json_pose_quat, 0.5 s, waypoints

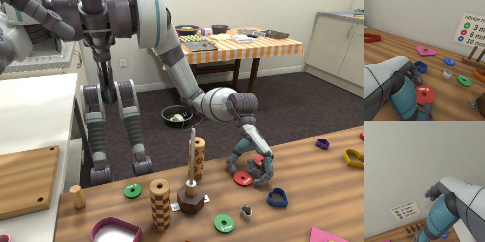R 651 -79 467, 35 69 -63, 90 -43 4, 119, tips 21 -14 152, 30 130 154, 6 130 155. L 606 355 11, 36 -57 -74, -85 -53 0, 36, tips 23 -19 141, 23 -96 142, 9 -54 93. Camera 1022 5 539, -80 28 -54, 32 95 1
{"right": {"position": [0.651, -0.079, 0.467], "rotation": [0.215, -0.758, -0.490, -0.373], "gripper": 0.119, "thumb": [0.021, -0.014, 0.152], "index": [0.030, 0.130, 0.154], "middle": [0.006, 0.130, 0.155]}, "left": {"position": [0.606, 0.355, 0.011], "rotation": [0.176, 0.816, -0.452, 0.315], "gripper": 0.036, "thumb": [0.023, -0.019, 0.141], "index": [0.023, -0.096, 0.142], "middle": [0.009, -0.054, 0.093]}}

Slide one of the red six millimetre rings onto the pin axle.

{"right": {"position": [0.652, -0.079, 0.467]}, "left": {"position": [0.606, 0.355, 0.008], "rotation": [0.177, 0.816, -0.451, 0.315]}}
